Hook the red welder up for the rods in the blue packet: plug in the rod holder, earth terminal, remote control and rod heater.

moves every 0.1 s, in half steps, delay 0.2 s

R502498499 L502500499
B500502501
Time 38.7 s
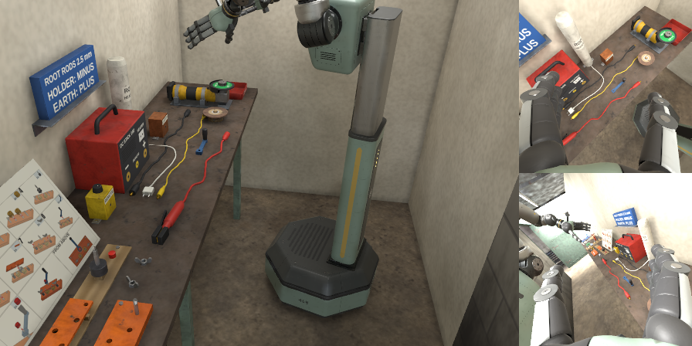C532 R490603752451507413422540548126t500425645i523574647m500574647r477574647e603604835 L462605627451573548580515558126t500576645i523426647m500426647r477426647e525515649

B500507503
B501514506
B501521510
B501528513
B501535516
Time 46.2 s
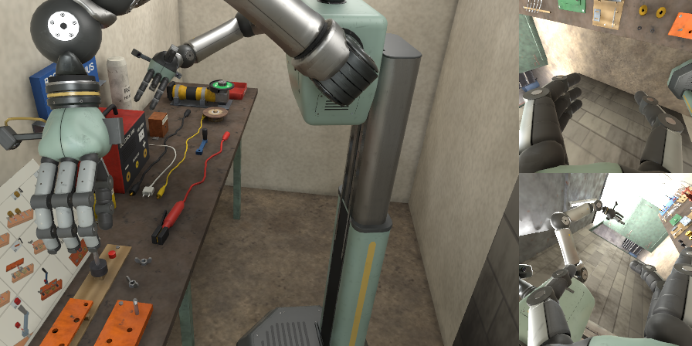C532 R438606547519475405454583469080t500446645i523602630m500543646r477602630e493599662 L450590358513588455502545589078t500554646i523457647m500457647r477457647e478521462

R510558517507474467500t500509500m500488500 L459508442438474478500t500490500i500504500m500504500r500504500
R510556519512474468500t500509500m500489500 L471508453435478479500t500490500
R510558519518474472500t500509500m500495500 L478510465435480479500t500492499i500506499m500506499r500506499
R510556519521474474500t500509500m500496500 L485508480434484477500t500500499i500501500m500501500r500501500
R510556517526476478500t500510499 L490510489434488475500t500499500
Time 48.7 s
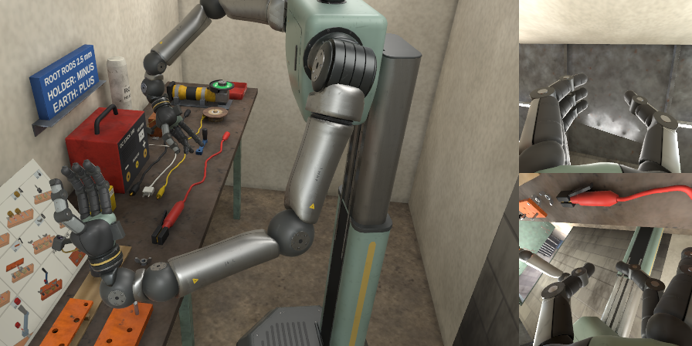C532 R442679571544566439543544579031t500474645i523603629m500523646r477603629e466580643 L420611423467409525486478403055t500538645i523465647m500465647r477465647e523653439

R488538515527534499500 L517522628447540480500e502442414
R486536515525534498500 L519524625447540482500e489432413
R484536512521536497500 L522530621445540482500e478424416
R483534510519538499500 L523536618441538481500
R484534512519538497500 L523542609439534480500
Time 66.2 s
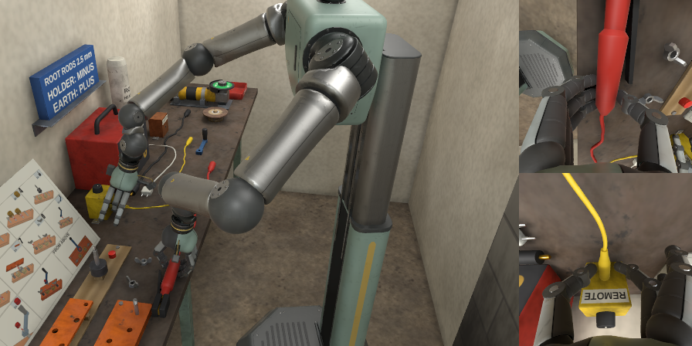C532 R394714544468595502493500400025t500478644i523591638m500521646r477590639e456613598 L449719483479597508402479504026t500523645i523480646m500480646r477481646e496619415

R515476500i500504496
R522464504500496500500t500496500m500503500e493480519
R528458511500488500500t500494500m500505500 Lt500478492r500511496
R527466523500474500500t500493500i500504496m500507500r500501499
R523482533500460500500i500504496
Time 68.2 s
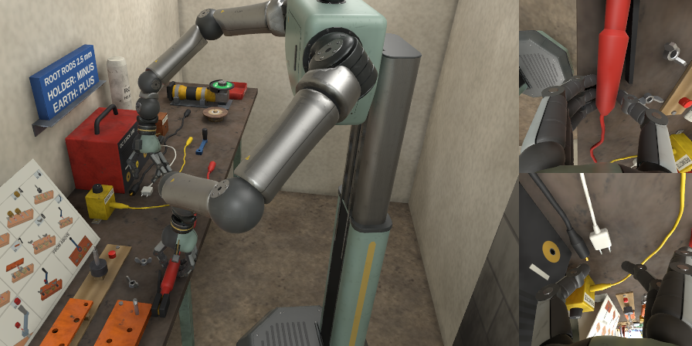C532 R410706574494595470597498474047t500467645i523599632m500532646r477602629e463594635 L449719483479597508402479504026t500524645i523480646m500480646r477482646e495619415

R503524503506462501500
R502518500506476501500
hold
hold
hold
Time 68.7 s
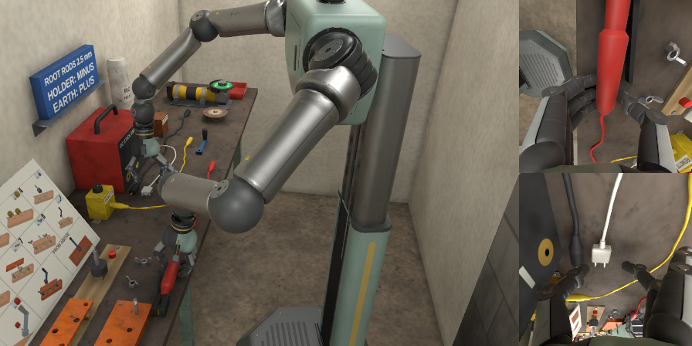C532 R411712577503597474599500512047t500467645i523599632m500532646r477602629e459595627 L449719483479597508402479504026t500524645i523480646m500480646r477482646e495619415

R506512500498496501500
R508528502496490501500 Li500513496m500514495r500510497
R506532501
R504526501498498500500
R511516499
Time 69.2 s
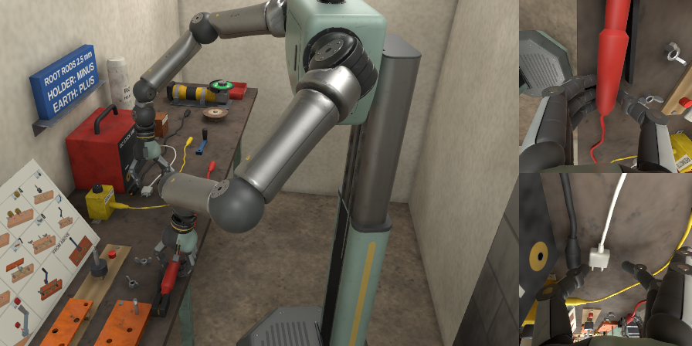C532 R412715577504596473599500516047t500467645i523599632m500532646r477602629e459597627 L449719483479597508402479504026t500524645i523480646m500480646r477482646e495619415

R517508498
R510506501
R502510500 Lt500479492i500512495m500513495
R498510500
R500510500t500501500i500503497m500498500
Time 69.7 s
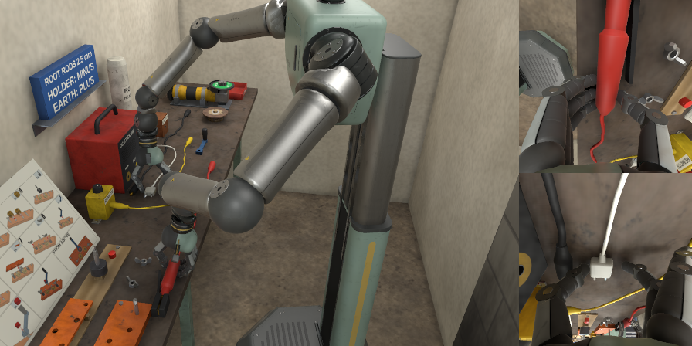C532 R413720577505596473599500517048t500467645i523599632m500532646r477602629e459600626 L449719483479597508402479504026t500524645i523480646m500480646r477482646e495619415

R502512500t500504501m500494501
Rt500507501m500490501
Rt500510501m500488501 Lt500478491i500513495m500514495
Rt500511500i500504496
Rt500506500m500487500
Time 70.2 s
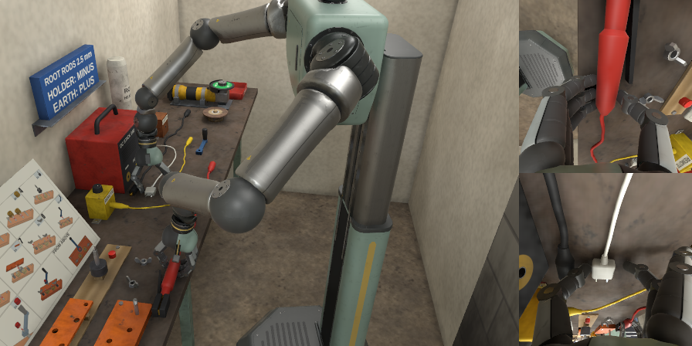C532 R413720577505596472599500517047t500469645i523598633m500534647r477602629e459600625 L449719483479597508402478504026t500524645i523480646m500480646r477482646e495619415

Rt500506499m500493499
Rm500493499
Rt500505500m500493500
Rt500501500m500498500
Rt500515495i500503498m500476492r500497503
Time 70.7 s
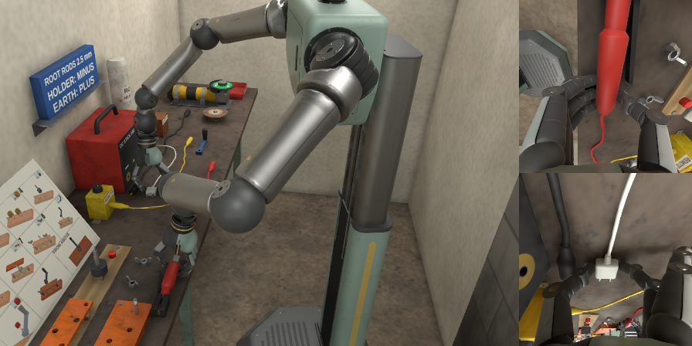C532 R412720577504596472599501517033t500476645i523598633m500526647r477602629e459600624 L449719483479597508402478504026t500524645i523480646m500480646r477482646e495619415

Rt500529486i500499500m500457477r500494505
Rt500538478i500496503m500448464r500494505
Ri500494505m500449465r500494505
Ri500493505r500494505
Rt500536480i500493505m500449466r500493505
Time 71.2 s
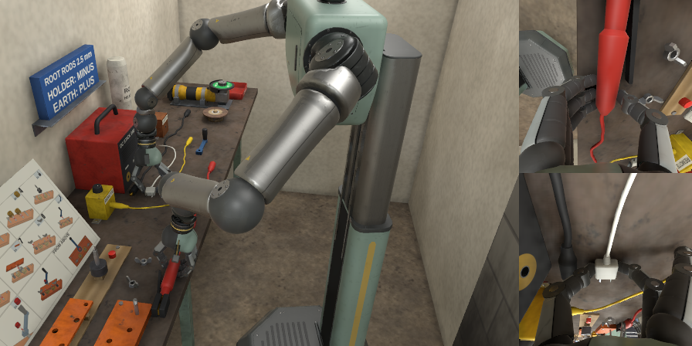C532 R412721577503596472599501517027t500478644i523596634m500523645r477597634e459600625 L449719483479597508402479504026t500524645i523480646m500480646r477482646e495619415

Ri500494504r500494504
Ri500494504
Rr500495503
R512508503
R508494502500500500500i500498501r500495503
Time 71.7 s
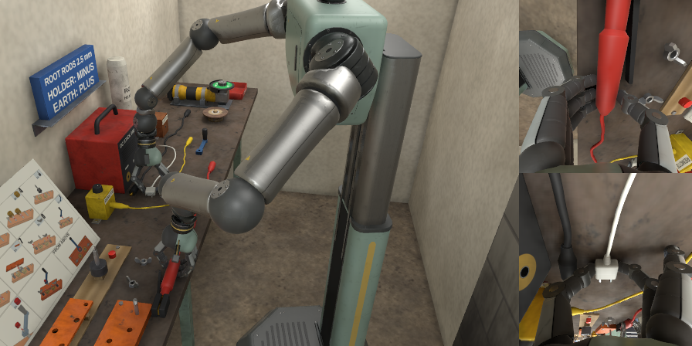C532 R412721577504596472599501517027t500478643i523587641m500523645r477589640e459601625 L449719483479597508402478504026t500524645i523480646m500480646r477482646e495619415

R508478502500504502500
R511454513500522502500t500534482m500451469r500497502e516470543
R524440529500542502500t500529486i500497502m500457476r500496502e533464573
R527440540499554504500t500524490i500494503m500464483r500495502e547472582
R525450548499556504500t500518494i500496502m500472489r500497501e553480576
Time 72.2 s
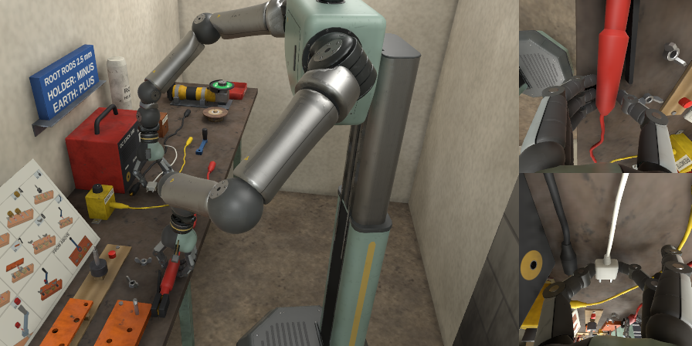C532 R414714579500596472600502506027t500478643i523585642m500523645r477584643e461597630 L448719483479597508402479504026t500524645i523480646m500480646r477482646e495619415

R516458552497556503500t500517495i500499500m500473490r500498501e550486562
R511468552497558503500t500517494i500500499r500498501e548488554
R509472554498558501500
R507472553498558501500t500520492i500498501m500471487r500499500
R507474551498558500500t500524490i500497501m500465484
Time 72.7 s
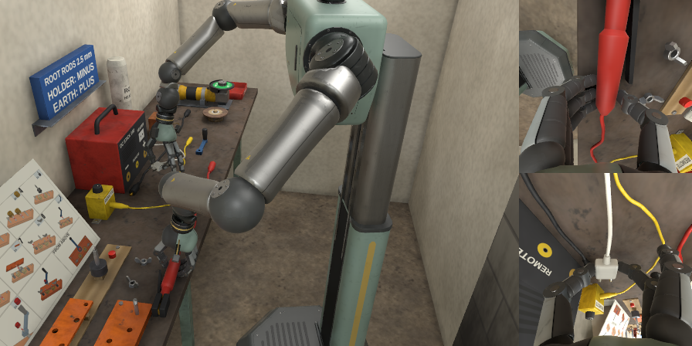C532 R418703593482595475589505454028t500477644i523580644m500523646r477579645e475591651 L449719484479597508402479504026t500524645i523480646m500480646r477482646e496619415

R508476550498556500500t500520492m500471487r500499500
R506476547499556498500t500524490m500465484
R505476545499558496500t500527487m500460479
R506478543499556496500t500531485m500456475
R503478544499556496500t500527487m500460479
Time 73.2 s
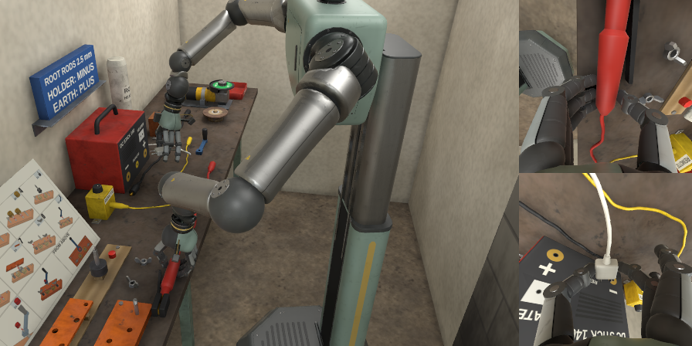C532 R419696607472595486552503415028t500478644i523577645m500523646r477577646e486589660 L449719484479597508402479504026t500524645i523480646m500480646r477482646e495619415

R500480541499554496500t500526488m500461480e498490500
R493484535499548496500t500520492i500497501m500468486r500498501
R482492522500528498500t500517494i500498501m500473489
R477500511i500500501r500499500
R485502502i500501500r500501499
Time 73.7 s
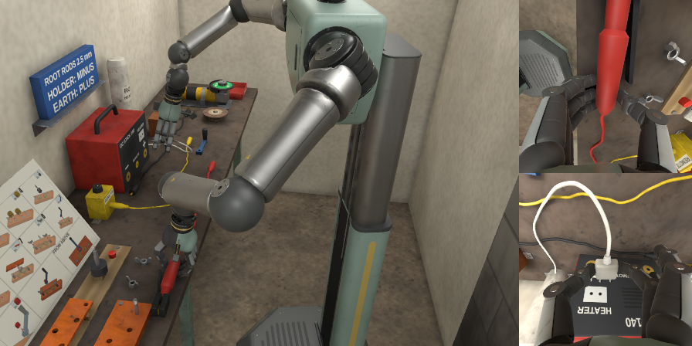C532 R417692618472596498507500400028t500478644i523576646m500524646r477576646e488586662 L449719484479597508402479504026t500524645i523480646m500480646r477482646e495619415

R496500499500500500500
hold
hold
hold
Ri500501499r500501500
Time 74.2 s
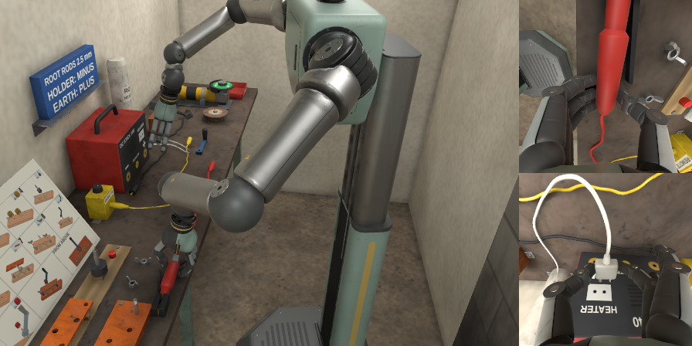C532 R414692619472596499506500400028t500478644i523576646m500523646r477576645e486587660 L449719484479597508402479504026t500524645i523480646m500480646r477482646e495619415

hold
R500498498
hold
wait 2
R491488504498508500500
R481482510498516500500
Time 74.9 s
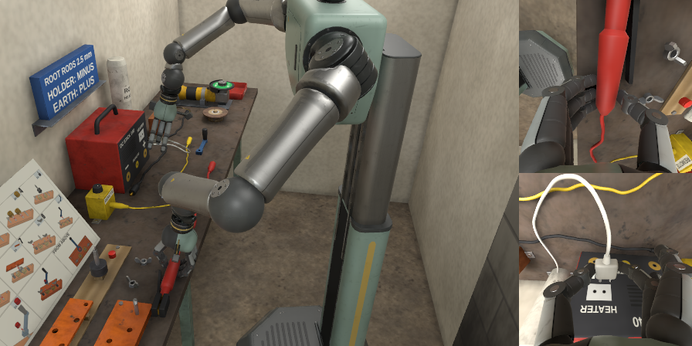C532 R414692619472596499506500400028t500478644i523577645m500523646r477577645e486587660 L449719484479597508402479504026t500524645i523480646m500480646r477482646e495619415

R477486509500512500500
R483496504500504500500
R483498502
R485498502
R487498501
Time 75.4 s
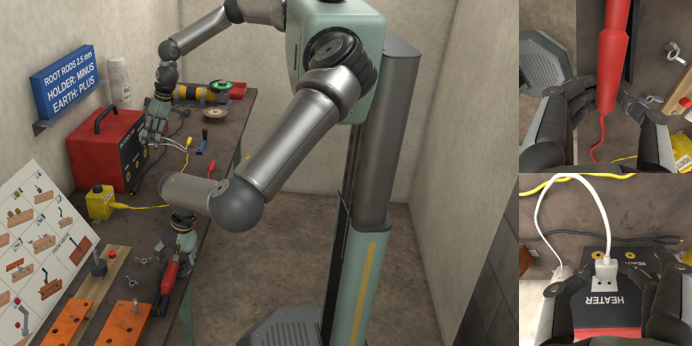C532 R409690620473596500498499400028t500478644i523577645m500523646r477577645e484587659 L449719484479597508402479504026t500524645i523480646m500480646r477482646e495619415

R487496501
R488496499
R487496501t500520492m500470487
R485496500t500524490m500465484
R484496500t500527487m500460479
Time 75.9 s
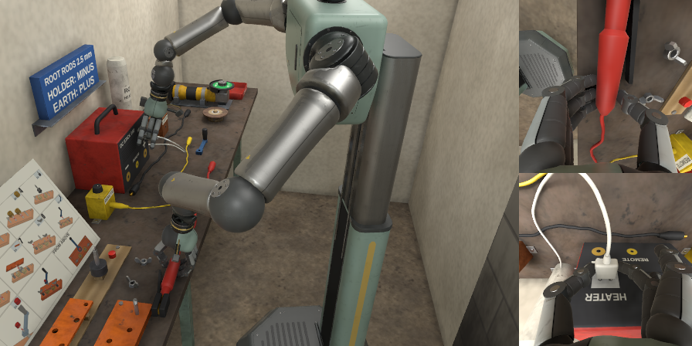C532 R406691621473596500498499400028t500478644i523577645m500523646r477577645e482587657 L449719484479597508402478504026t500524645i523480646m500480646r477482646e495619415

R481498501t500531485m500456475
R479496501t500534482m500452470
R475494502t500536479m500448464
R468494502
R462494503
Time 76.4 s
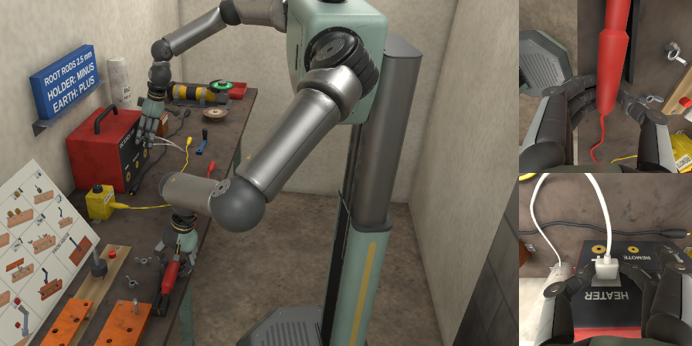C532 R404691622474597500498499400027t500479644i523577645m500523646r477577645e480588655 L449719484479597508402478504026t500524645i523480646m500480646r477482646e495619415

R465494501t500535480
R465492501
R468492502
R490492499
R509492496e515492514
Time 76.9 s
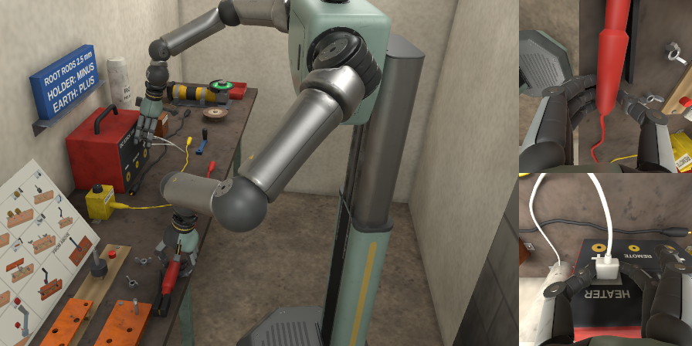C532 R402691622475597500499499400027t500480643i523577645m500524646r477578645e478588654 L449719483479597508402478504026t500524645i523480646m500480646r477482646e495619415

R512494495e512490511
hold
hold
hold
hold
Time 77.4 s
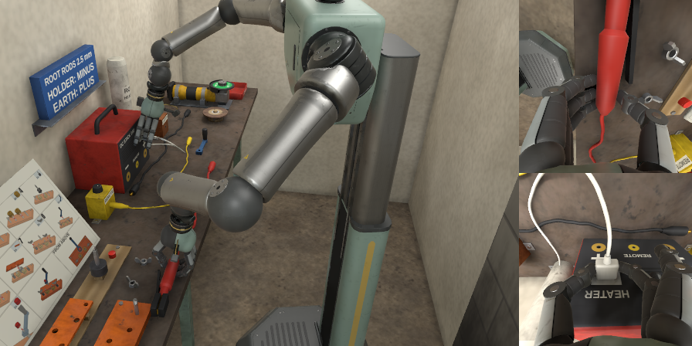C532 R403691622473596500498499400027t500479643i523577645m500523646r477578645e480587656 L448719484479597507402479504026t500524645i523480646m500480646r477482646e495619415

R503496495t500528487m500457477
R503496497t500510497m500484495
R503496497t500499500m500500501
R502498499
R502498499m500500499
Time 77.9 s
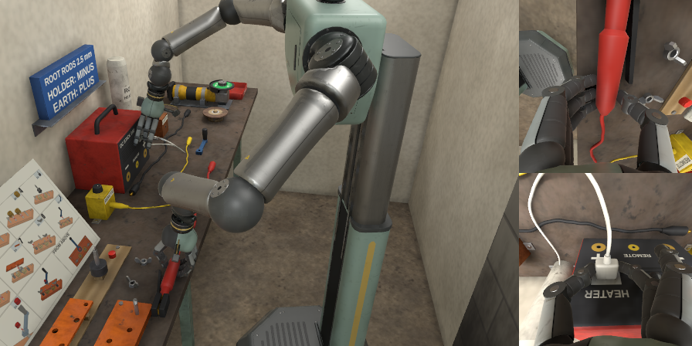C532 R403691622472596500498499400029t500478644i523577645m500524646r477578645e480587656 L449719484479597507402479504026t500524645i523480646m500480646r477482646e495619415

Rt500500499m500500499
Rt500498499i500502499m500502499r500502499
Rt500496500m500504500
Rt500496500
R504496499i500507497m500502500r500507496
R515486498t500494501i500512494m500503501r500513493
R530474495500502500500t500500501i500523485m500499500r500522485
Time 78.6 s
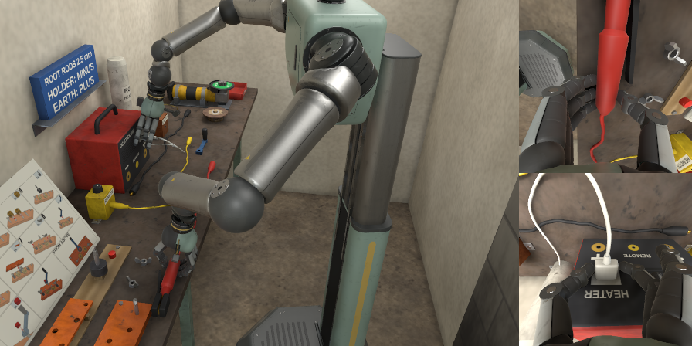C532 R403691622473596500498499400038t500473644i523578644m500529646r477579644e480587656 L449719484479597508402479504026t500524645i523480646m500480646r477482646e495619415

R548464500500508500500t500503501m500496500
R558460509501516502500m500495500
R559464526501532504500m500495500
R558470540503546505500t500508498i500499501m500488497r500500501
R556476547503554505500t500501500i500501500m500499500r500501500
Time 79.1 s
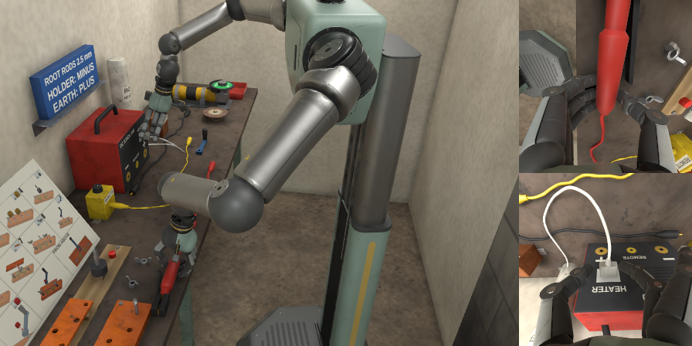C532 R412684622472596502492499400036t500473645i523601630m500527646r477601630e487584661 L449719484479597508402479504026t500524645i523480646m500480646r477482646e495619415

R553478549500556506500t500499500
R549486552499556506500
R544496555499556504500m500502501
R537510557498556501500
R528522559498556500500
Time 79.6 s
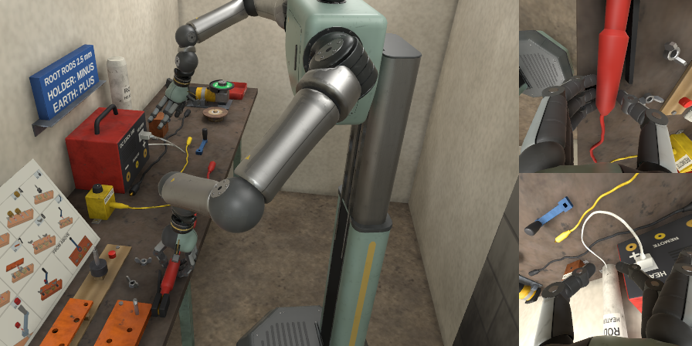C532 R426678636471594516446498416031t500475644i523602630m500524646r477603629e499582668 L449719484479597508402479504026t500524645i523480646m500480646r477482646e495619415

R516534558497556497500
R508544556495556497500e474510487
R503548552495554495500e469512486
R502548550495552495500e462518480
R503552544497546495500e460522477 Lt500477491
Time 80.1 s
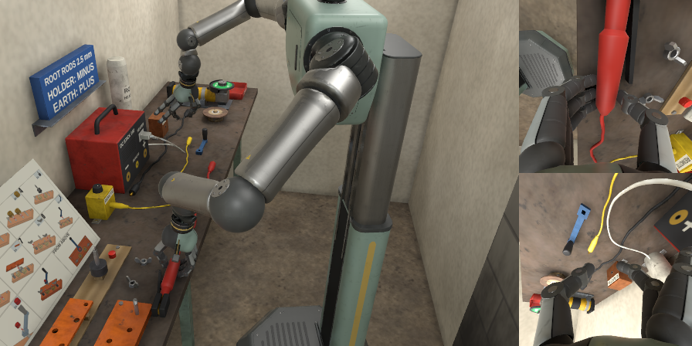C532 R432686652484595525411497455032t500475645i523602630m500524647r477603629e500583668 L449719484479597508402479504026t500524645i523480646m500480646r477482646e495619415

R503556536497536495500
R504562524499520498500
R502566515
R502556509
R503542503
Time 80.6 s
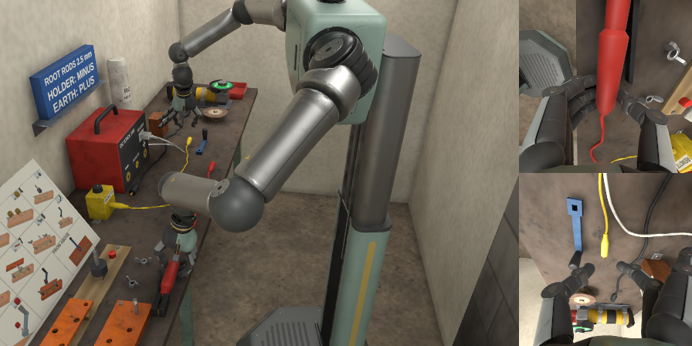C532 R432702663498597525400501491032t500475645i523602630m500524647r477603629e491589663 L449719484479597507402479504026t500524645i523480646m500480646r477482646e495619415

R502520500
R502504499
hold
hold
hold
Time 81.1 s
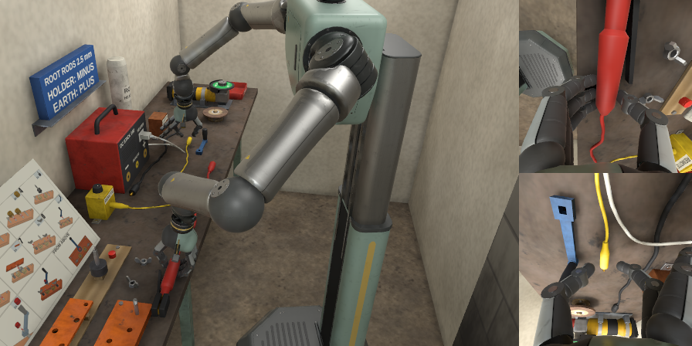C532 R432712665498597526400500491032t500475645i523602630m500524647r477603629e489594661 L449719484479597507402479504026t500524645i523480646m500480646r477482646e495619415

hold
R501518504509506506500
R501538511517510513500
R501542511514506510500
R500534506
